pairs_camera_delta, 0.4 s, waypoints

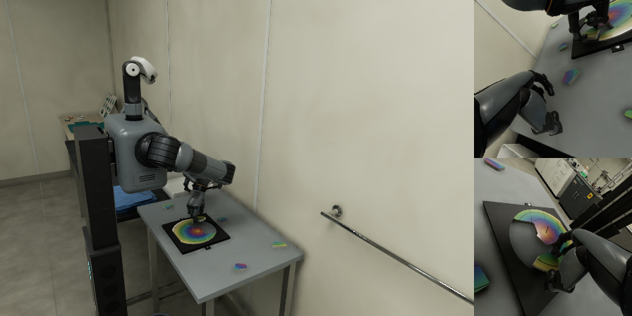R -198 301 1561, -4 94 34, -41 30 -86, 18, tips 16 22 109, 26 68 110, 6 45 64, -13 42 57. L -251 200 1781, -4 94 34, -92 -17 36, 19, tips 17 -22 107, 26 -71 109, 6 -44 75, -13 -40 66. Base. Camera 854, 4 -94 -34

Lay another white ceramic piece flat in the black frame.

R: position x=-3 y=+8 z=+0 rotation rx=+0.3 ry=+0.4 rz=+0.4 grip=-15 thumb thumb_x=+4 thumb_y=+20 thumb_z=-8 index index_x=-1 index_y=-19 index_z=-10 middle middle_x=+0 middle_y=+0 middle_z=+0 ring ring_x=+0 ring_y=+0 ring_z=+0 | L: position x=+0 y=+0 z=+0 grip=+1 thumb thumb_x=+0 thumb_y=+0 thumb_z=+0 index index_x=+0 index_y=+0 index_z=+0 middle middle_x=+0 middle_y=+0 middle_z=+0 ring ring_x=+0 ring_y=+0 ring_z=+0 | base forward=+0 left=+0 turn_left=+0.0
